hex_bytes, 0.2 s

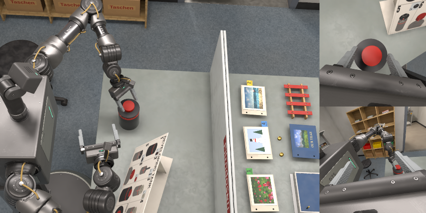R -163 1402 705, -24 17 96, 97 4 23, 110. L -68 1780 1045, 36 87 -34, -68 0 -73, 78. Base. Camera 1965, 4 86 50, 100 -5 0

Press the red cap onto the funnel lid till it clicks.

80080080080080080000091D7FD62C80080080000E800800800
